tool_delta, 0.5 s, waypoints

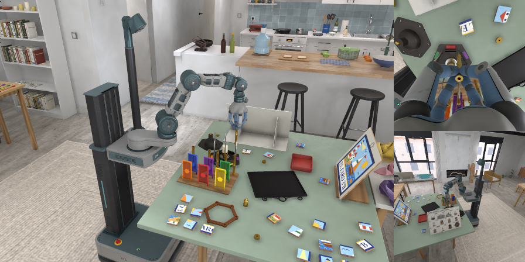R 239 784 1605, -1 100 -2, 16 -2 -99, 9, tips 0 -13 156, 13 0 157, 0 14 157, -15 0 157. Base. Camera 1801, 0 45 89, 100 0 0

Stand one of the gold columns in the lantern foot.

R501498579500500500491t500512494i479501487m500478486r521501487 B500500500
